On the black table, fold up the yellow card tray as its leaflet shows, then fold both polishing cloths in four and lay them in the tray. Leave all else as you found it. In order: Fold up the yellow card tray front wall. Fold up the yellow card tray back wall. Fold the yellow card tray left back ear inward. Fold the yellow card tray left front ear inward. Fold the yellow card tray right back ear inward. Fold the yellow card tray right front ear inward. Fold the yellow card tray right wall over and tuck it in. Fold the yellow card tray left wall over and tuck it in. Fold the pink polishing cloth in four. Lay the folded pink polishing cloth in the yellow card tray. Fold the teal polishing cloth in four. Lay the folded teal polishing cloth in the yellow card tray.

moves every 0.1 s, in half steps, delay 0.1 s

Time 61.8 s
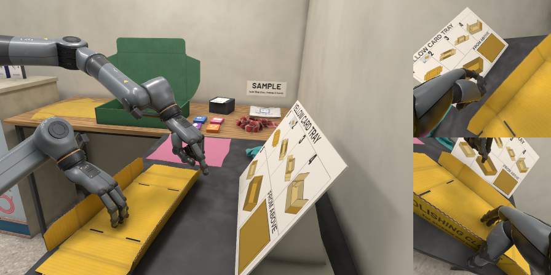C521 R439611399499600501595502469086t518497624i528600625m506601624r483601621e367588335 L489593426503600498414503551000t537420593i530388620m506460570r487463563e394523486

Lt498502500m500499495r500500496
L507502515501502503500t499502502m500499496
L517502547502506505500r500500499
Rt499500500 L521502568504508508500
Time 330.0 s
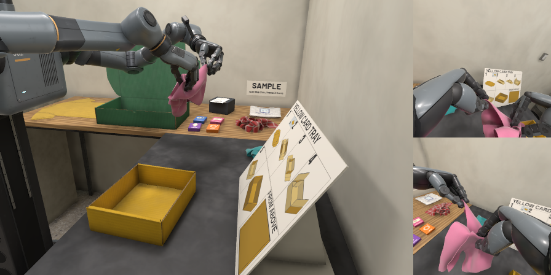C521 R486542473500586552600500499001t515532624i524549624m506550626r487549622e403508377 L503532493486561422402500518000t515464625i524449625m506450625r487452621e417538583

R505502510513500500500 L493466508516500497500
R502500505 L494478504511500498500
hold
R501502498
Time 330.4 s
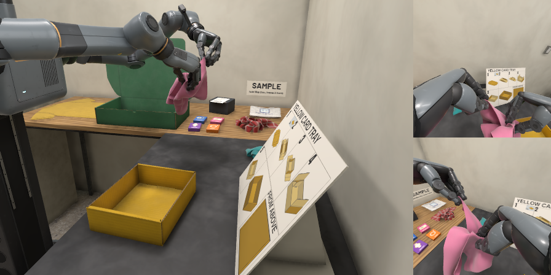C521 R487542475500582557600500499001t515532624i524549624m506550626r487549622e404510377 L502527494487568428402500518000t515464625i524449625m506450625r487452621e418534583

L501498503
hold
Rt503513497i500498499m500498498r500502500
Rt502498500i501513502m500511500r499514502
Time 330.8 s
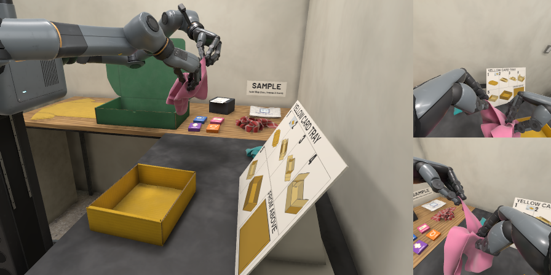C521 R487542475500582557600500499001t515532624i524549624m506551626r487549622e404510377 L502527495487568428402500518000t515464625i524449625m506450625r487452621e418534583

Rt501481500i503529502m500528500r497530501
Rt501475500i503533501m500530500r497532500
Rt500479499m500520499r498520498
Ri501513497m500511498r499510498
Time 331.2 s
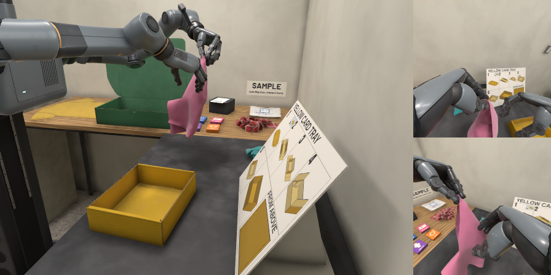C521 R487543475500582557600500499054t517511624i527580626m506581625r484583623e404510377 L502526495487568428402500518000t515464625i524449625m506450625r487452621e418533583

Rm500505499
Rt500499500r500502499
Ri500501500
hold
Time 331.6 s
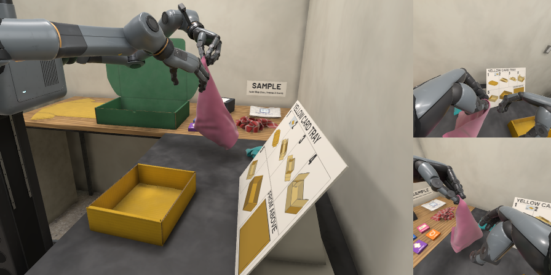C521 R487542475500582557600500499062t516507623i527586624m506586624r484586621e404510377 L502526495487568428402500518000t515464625i524449625m506450625r487452621e418533583

hold
hold
R497502490504500500500 L499496502
R491504473509500499500e476504474 L497490503504500500500
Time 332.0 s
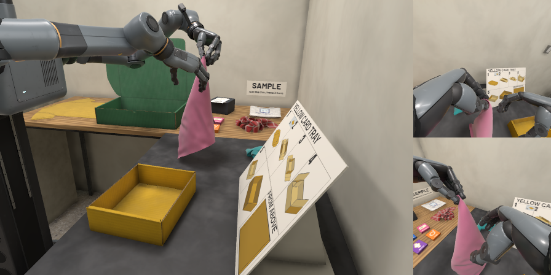C521 R487543474500581558600500499062t516507623i527586625m506586624r484587621e403510376 L502526495487568428402500518000t515464625i524449625m506450625r487452621e418533583

R486508458511500500500e466502466 L497484503507500498500
R483508453513500500500 L496480500509500499500
R486512456515500499500 L496482500509502499500
R491514462515500499500 L497482503507502498500
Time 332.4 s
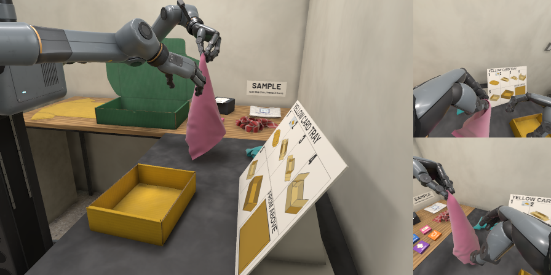C521 R484544466501576566600500499062t516507623i527586625m506586624r484587621e395512369 L501523495487572432402500518000t515464625i524449625m506450625r487452621e419530582

R495518468515500501500 L498484506507500498500
R499518474516500502500 L498482506507498498500
R500520477517500500500 L496484505509500499500
R500524477515500499500 L495484502509500499500
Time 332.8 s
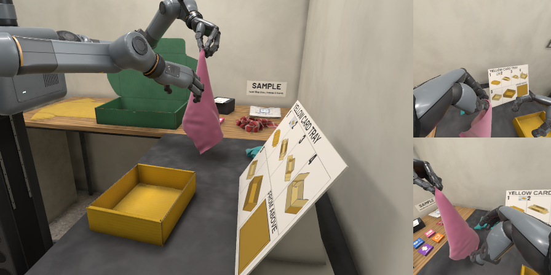C521 R483548460501567574600500499062t516507623i527586625m506586624r484587621e390515364 L501519497488576436402500518000t515464625i524449625m506450625r487452621e420527582

R501528479515500499500 L497484503507500498500e502478501
R501530481517500500500 L497484503507500498500e503482499
R502530484517500500500 L497484503507500498500e503488497
R501532485515500499500 L497486503507500498500e503490497
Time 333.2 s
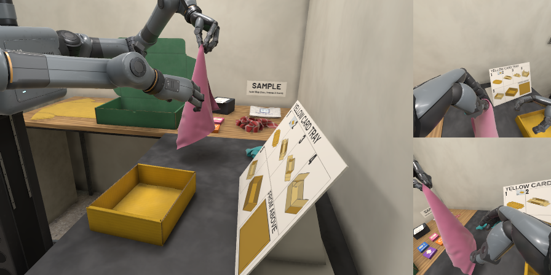C521 R483553456501558582600500499062t516507623i527586625m506586624r484587621e387519362 L500516497489580441402500518000t515464625i524449625m506450625r487452621e421524582

R500536487513500499500 L499488504505500498500e503486499
R500534489513500500500 L499488504504500500500e503492497
R501534492513500500500 L497492501e503494497
R502534494513500500500
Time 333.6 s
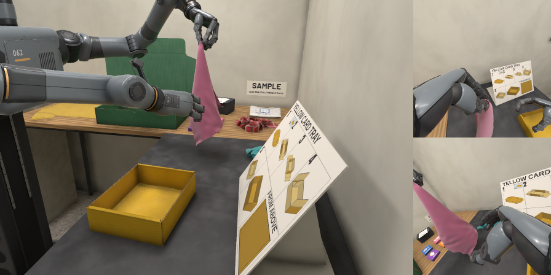C521 R484560454501549587600500499062t516507623i527586625m506586624r484587621e386523362 L500514498489582443402500518000t515464625i524450625m506450625r487452621e421522581

R501532496513500500500
R501528496511500500500
R501522496506502500500e502510501
Re502500501
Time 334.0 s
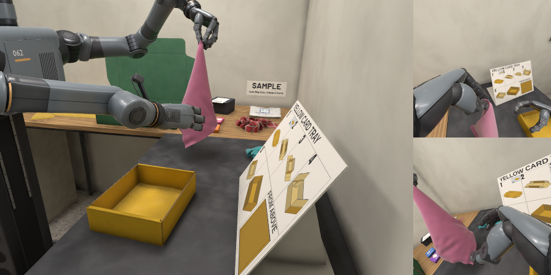C521 R484567454501542591600500499062t516507623i527586625m506586624r484587621e386526362 L500514498489582443402500518000t515464625i524450625m506450625r487452621e421522581

R500500500500500500500
hold
hold
hold
